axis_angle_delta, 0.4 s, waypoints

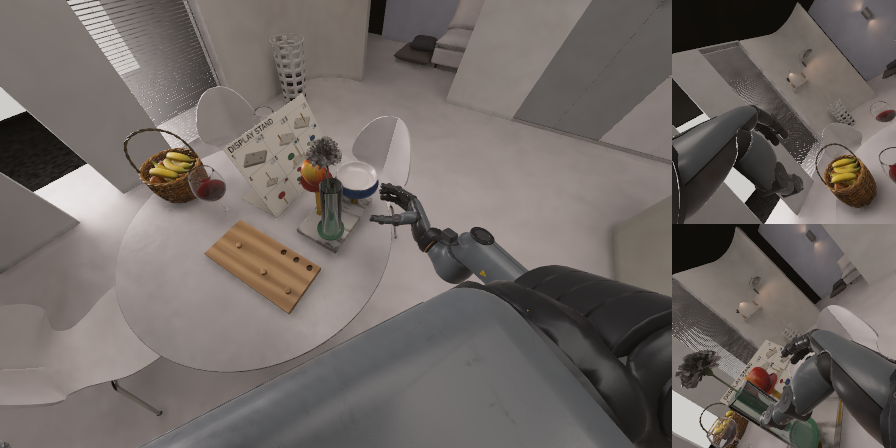R 407 -288 1003, 70 71 -6, 71 -70 1, 86, tips 17 -5 123, 28 98 125, 6 98 125, -17 98 121. L 613 362 1238, 61 -9 -79, -77 19 -61, 60, tips 17 -9 124, 27 -85 125, 6 -85 125, -16 -85 121. Base. Head -24 55. Camera 115 -29 1449, 52 -23 -82, -41 -91 0

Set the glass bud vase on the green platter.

done
